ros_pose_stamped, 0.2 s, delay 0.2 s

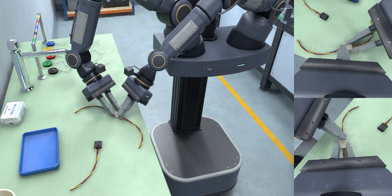R 266 -482 19, 55 43 -72, 62 -78 1, 20. L 292 -459 24, 20 -63 -75, -95 -30 0, 0. Camera 1033 -556 641, -78 20 -60, 25 97 0
right_pose: {position: {x: 0.2658, y: -0.4822, z: 0.0187}, orientation: {x: -0.874, y: -0.308, z: -0.356, w: 0.121}}
right_gripper: {position: 0.0197}
left_pose: {position: {x: 0.2925, y: -0.4591, z: 0.0235}, orientation: {x: 0.755, y: -0.551, z: 0.285, w: 0.211}}
left_gripper: {position: 0.0000}

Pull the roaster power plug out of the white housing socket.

right_pose: {position: {x: 0.2524, y: -0.4919, z: 0.0191}, orientation: {x: -0.880, y: -0.304, z: -0.345, w: 0.117}}
right_gripper: {position: 0.0000}
left_pose: {position: {x: 0.2896, y: -0.4543, z: -0.0035}, orientation: {x: 0.762, y: -0.556, z: 0.270, w: 0.195}}
